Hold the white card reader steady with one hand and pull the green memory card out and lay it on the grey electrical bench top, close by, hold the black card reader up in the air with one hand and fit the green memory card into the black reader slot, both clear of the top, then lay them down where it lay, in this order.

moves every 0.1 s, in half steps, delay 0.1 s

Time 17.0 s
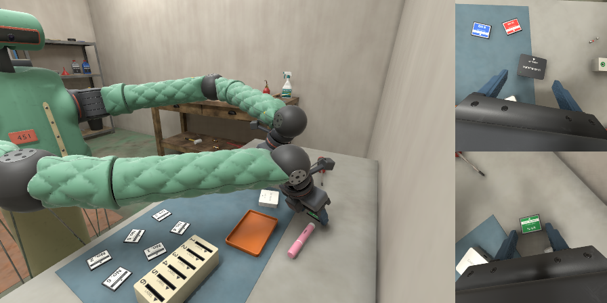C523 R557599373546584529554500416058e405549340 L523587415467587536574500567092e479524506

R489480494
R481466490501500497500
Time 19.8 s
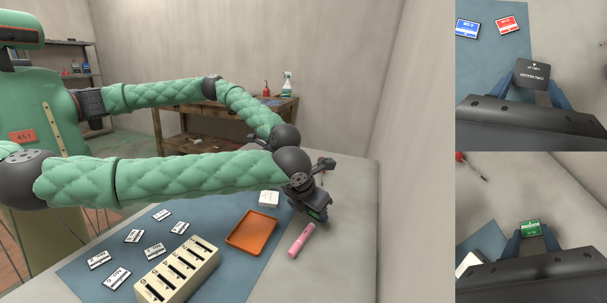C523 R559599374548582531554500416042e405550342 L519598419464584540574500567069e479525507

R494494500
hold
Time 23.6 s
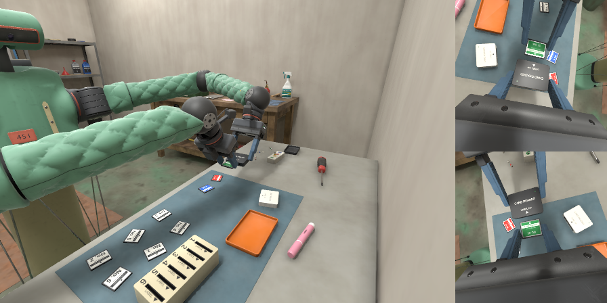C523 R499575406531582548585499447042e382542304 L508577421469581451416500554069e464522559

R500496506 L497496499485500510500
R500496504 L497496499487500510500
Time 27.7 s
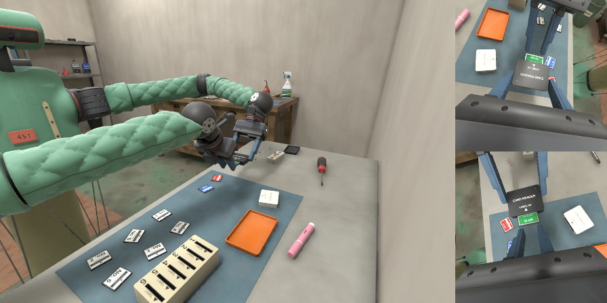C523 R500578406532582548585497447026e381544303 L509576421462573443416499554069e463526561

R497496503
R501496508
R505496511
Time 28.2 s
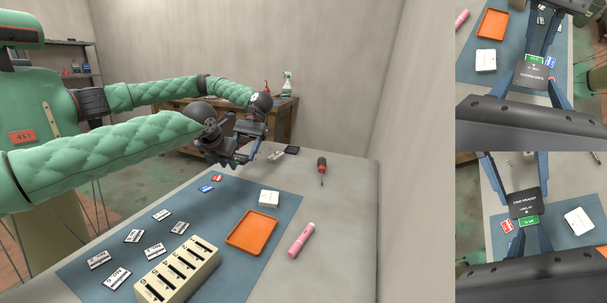C523 R500578407532582548585497447026e382544304 L509576421462573443416499554069e463526561

R506496515
R505496517
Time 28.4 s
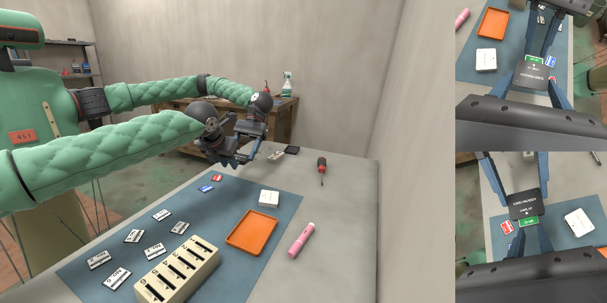C523 R501578408532582548585497447026e383544305 L509576421463573443416499554069e463526561

R506498519 L493496494498500501500
R505498517
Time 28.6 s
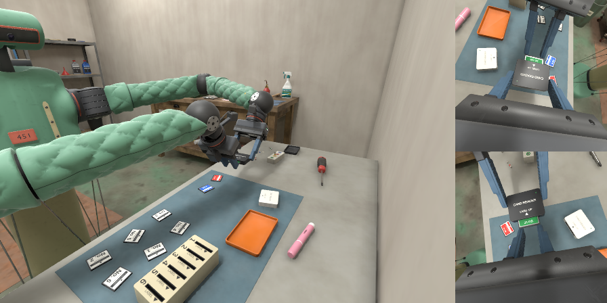C523 R502578409532582547585497447026e384543306 L509576422463573443416499554069e463526561

L490498491
hold
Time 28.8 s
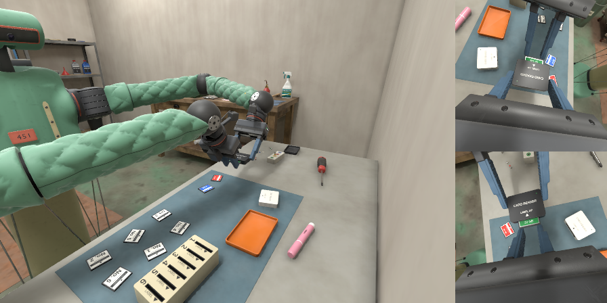C523 R502578410532582547585497447026e384543307 L510576422463573443416499554069e463526561

hold
R497496503
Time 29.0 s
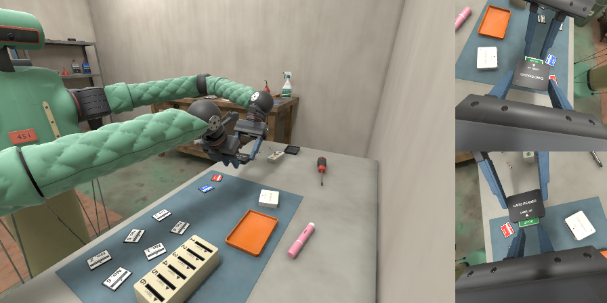C523 R502578410532582547585497447026e384543307 L510576422463573443416499554069e463526562

R492496497
R491496493
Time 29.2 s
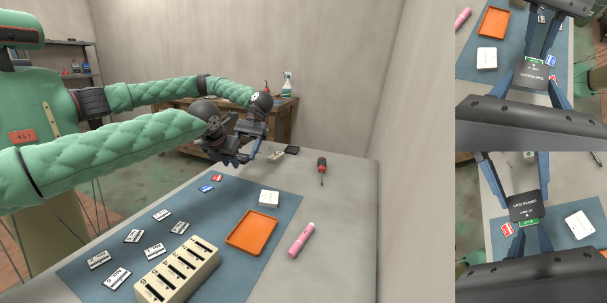C523 R502578410532582547585497447026e384543306 L509576422463573443416499554069e463526562

R490498491502500499526
R493498494
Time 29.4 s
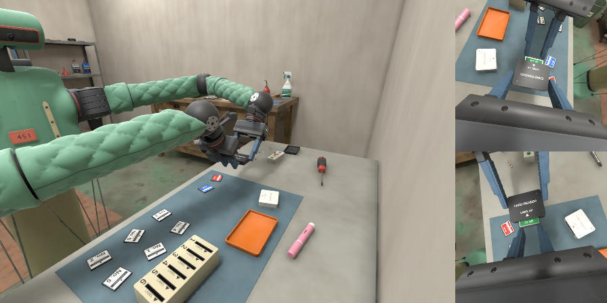C523 R501578409532582548585497447026e383544305 L509576421463573442416499554069e463526561

hold
hold
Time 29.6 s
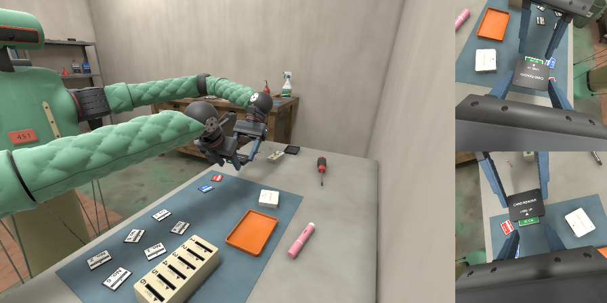C523 R501578408532582548585497447052e383544305 L509576421462573442416499554069e463526561

hold
R500494504
R504494509
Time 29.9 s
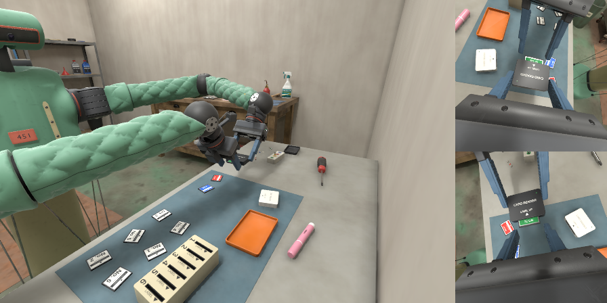C523 R501578408532582548585497447052e383544305 L509576421462573442416499554069e463526561

R506494515
R505494513
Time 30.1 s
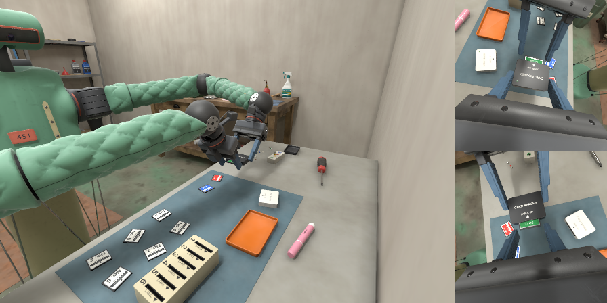C523 R501578410532582548585497447052e383544306 L509576421463573442416499554069e463526561

hold
hold
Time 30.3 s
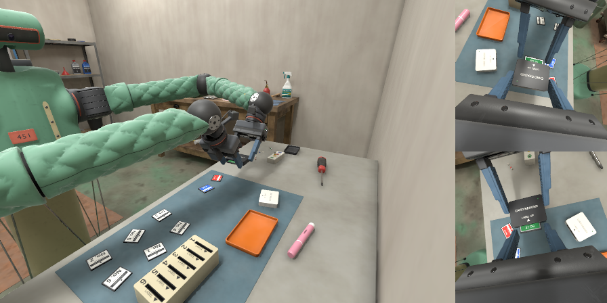C523 R502577411532582548585497447052e384544307 L509576421462573442416499554069e463526561

R497496499499500498460
R497496499499500498460
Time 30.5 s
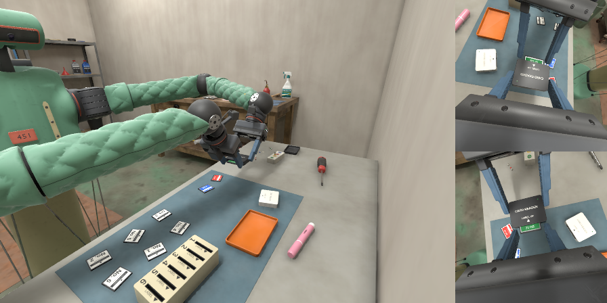C523 R502577411532582548585497447052e385543307 L509576421462573442416499554069e463526561

R498496501500500500460
R497498499500500500490
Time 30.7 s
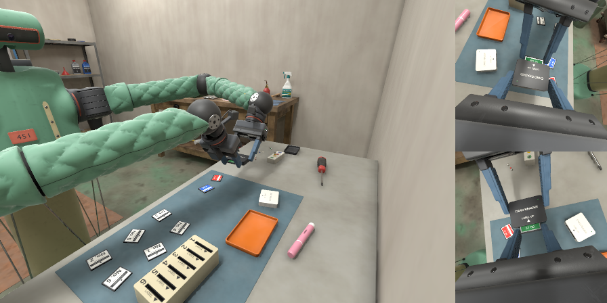C523 R502577411533582548585497447042e385543307 L509576421463573442416499554069e463526561

R497498499500500500490
R495498498500500500490
R494496496
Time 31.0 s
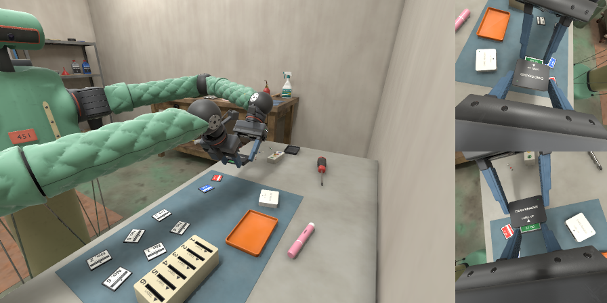C523 R502577411532582548585497448042e385543307 L509577421463573442416499554069e463526561

hold
R496496495500500500500
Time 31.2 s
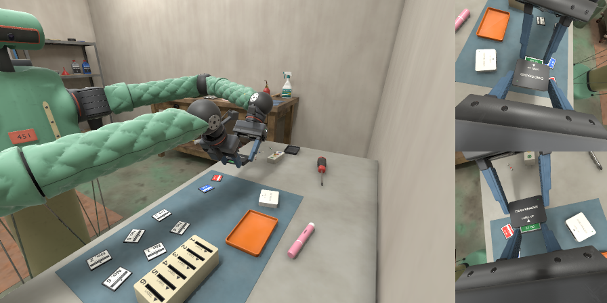C523 R502577411532582548585497447042e384543307 L509577421463573442416499554069e463526561

hold
hold
R497496497500500500514
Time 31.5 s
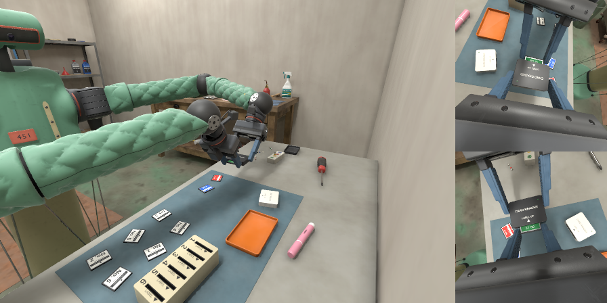C523 R502577411533581548585497447042e384544307 L508576421462572442416499554069e463526561

hold
hold
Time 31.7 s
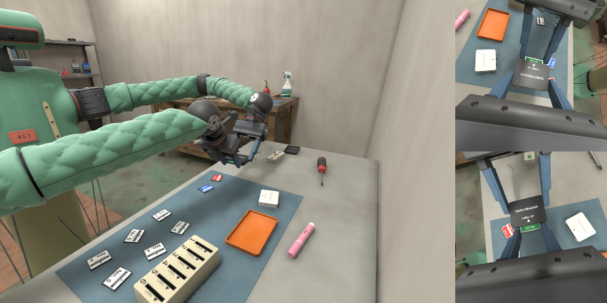C523 R502577411533581548585497447048e384544307 L508577421462572442416499554069e463526561

hold
R493494492
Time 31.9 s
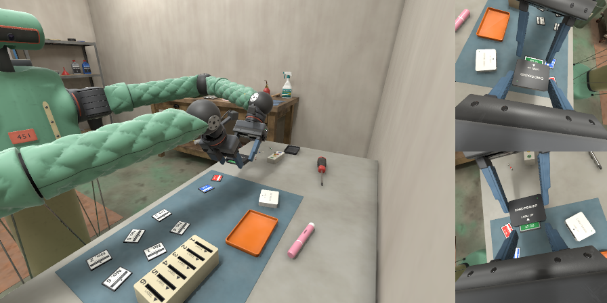C523 R502577410532581548585497447056e384544306 L509576421463573442416499554069e463526561

R483488479e492498490
R471478460500506500500
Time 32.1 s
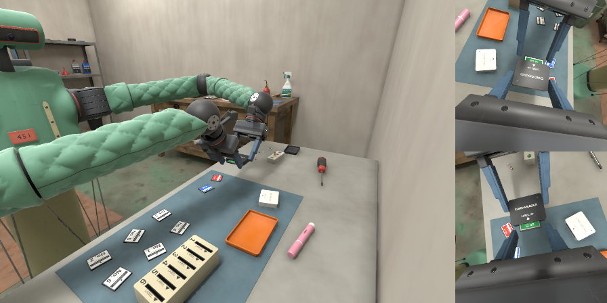C523 R501577409532582548585497447056e384544306 L509576421462573442416499554069e463526561

R460470443500516500500
R450466434501528502540 L497496497500504500500
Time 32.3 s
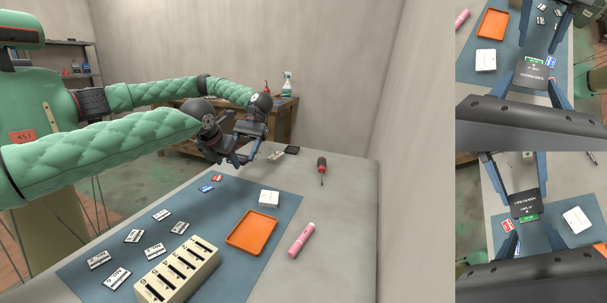C523 R498575405534582547583497445056e381542303 L509576421462573442416499554069e463526561

R442466431503536501540 L498500496500514500500
R441470433503538501540 L500504496500524500500e523502456
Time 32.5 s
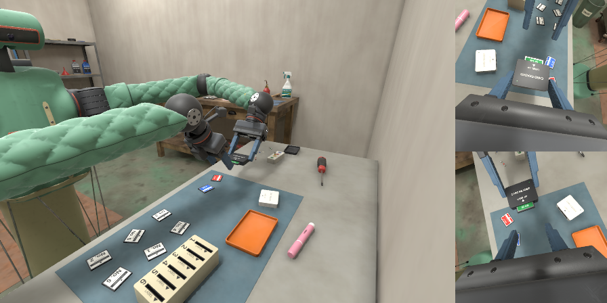C523 R493572398539582543577498436066e375539297 L508576420461572443417499556069e463526561

R443476439501538502533 L504506494500534500500
R447478448502534504500 L504508494500540500500
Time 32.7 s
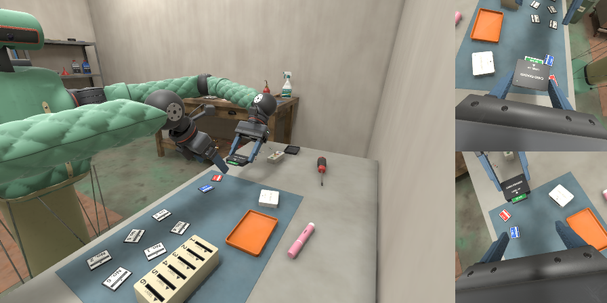C523 R487569391544581538567498426106e368536290 L509577420456572447423499563069e465527558

R454482456501528502500 L505512496500546500500
R462484464501522502500 L505510496500550500500
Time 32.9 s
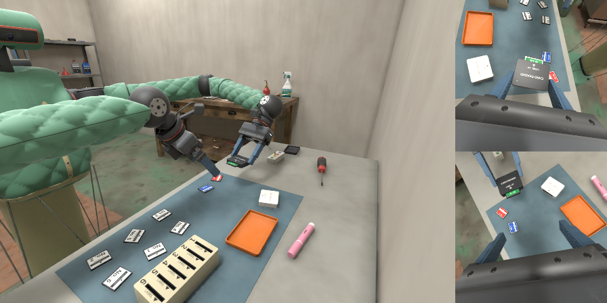C523 R482567386547582533558500418110e362532286 L510579420448572454433499574069e468527553

R470486473501516502500 L507510495502550499500e536504408
R480490482500510500500 L507512495502550499500e533504407
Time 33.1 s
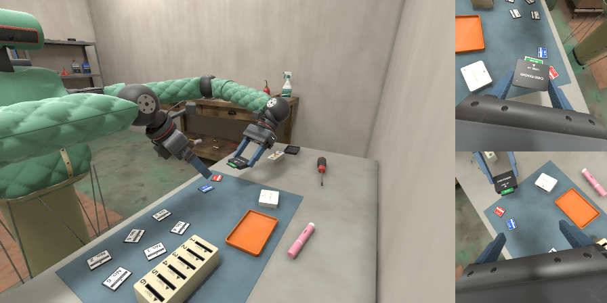C523 R479566383549582530552500414110e358531283 L511580419441572464448500585069e471528546

R489494494500504500500 L507510495499550498500e531508407
L506512498500552500500e526508410
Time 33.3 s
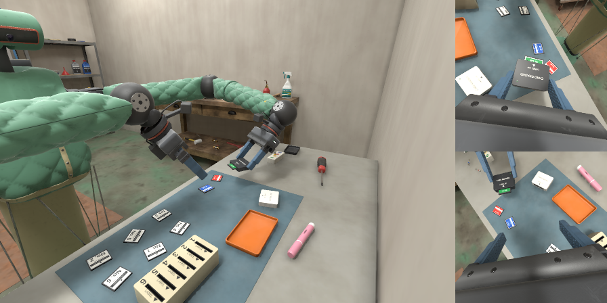C523 R477566381550582528549500413110e356530282 L512582419436572475463499593069e473527538

L506514500502550499500
L508514499502550499500
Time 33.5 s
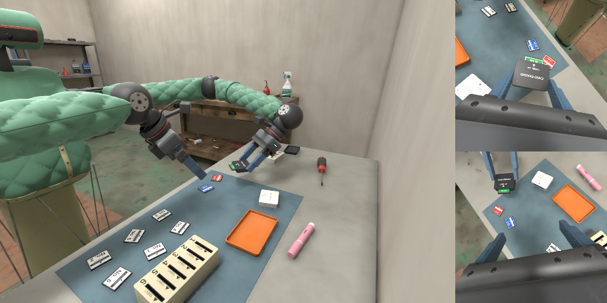C523 R477566381550582528549500413110e355530281 L513583419432572487480500598069e475528531

L508512499501550497500
L508514499500552500500
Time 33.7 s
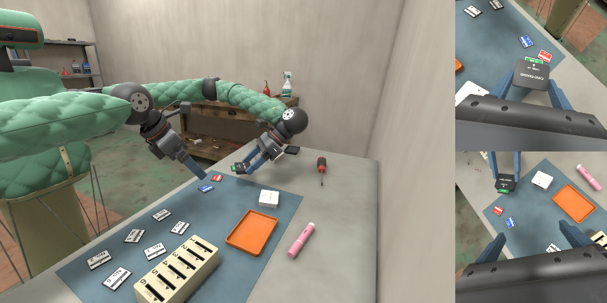C523 R477566381550582528549500413110e355530281 L514585419431572499498499600069e477528524

L508514499500552500500e512504413
L506516500502550499500e510486412
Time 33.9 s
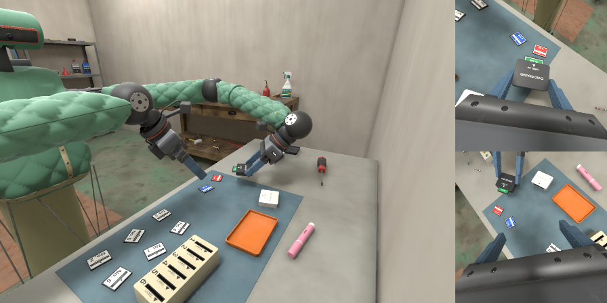C523 R477566381550582528549500413110e356530281 L515587419432572511516500599069e479529517

R497496499 L507514501501550497500e506484420
L510514503501550497500e505490422
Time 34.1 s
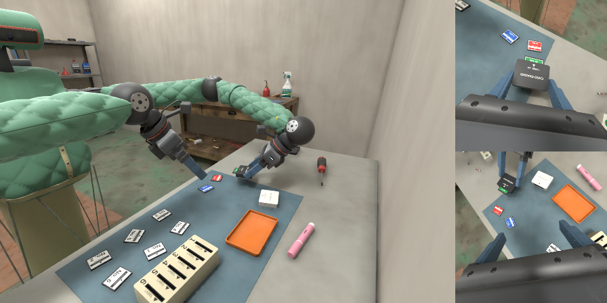C523 R477566381550582528549500413110e356530281 L516589419435572523533499594069e479527511

L508516503499546498500e505488427
L506514500500544500500e500482431
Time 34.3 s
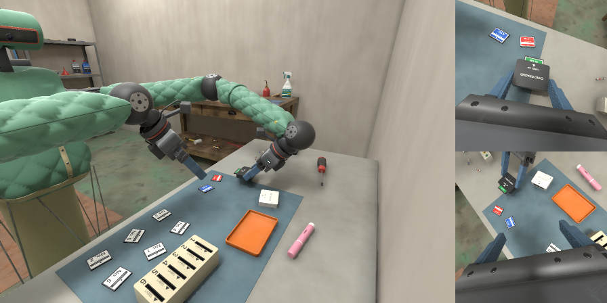C523 R477566381550582528549500413110e356530281 L517591419440573534549499587069e479525505

L505512502500538500500e499486440
L503512501501532497500e501500450
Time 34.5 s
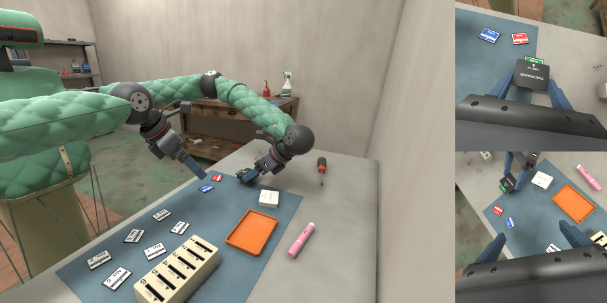C523 R477565381550582528549500413110e356529281 L518593419446573542561500579069e479522501

L503508503499526498500e501504461
L500510500500520500500e502512462
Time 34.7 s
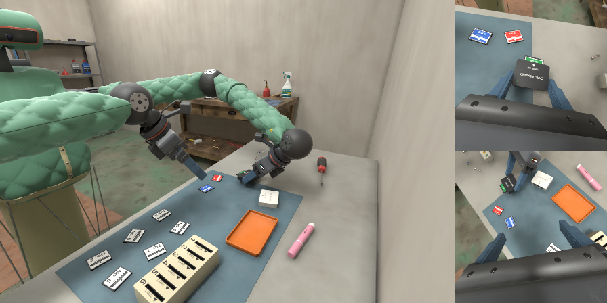C523 R477566381550582528549500413110e356530282 L519594419451573548569499572069e479520498

L500514500500510500500
L498514501
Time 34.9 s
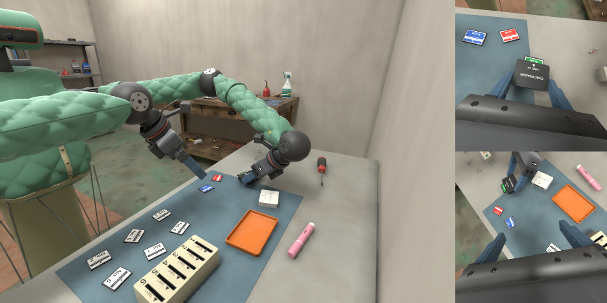C523 R477565381550582528549500413110e356530282 L519596419454573551574500567069e479519496

hold
hold
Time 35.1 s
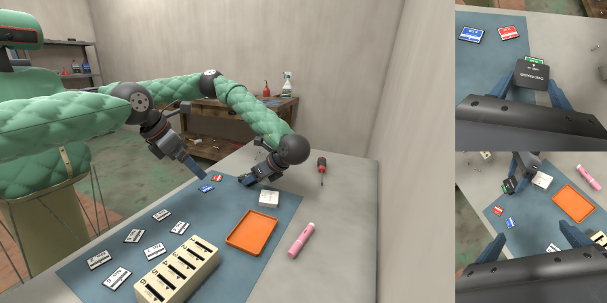C523 R477566381550582528549500413110e356530282 L519597419454573551574500567069e479521496

hold
L497496499500502500521
L497496499
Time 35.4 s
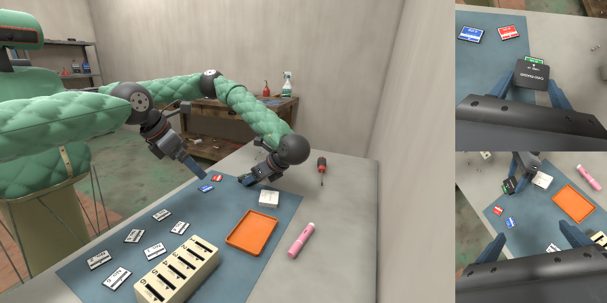C523 R477566381550582528549500413110e356530282 L519597419454573551574500567069e479521496

hold
hold
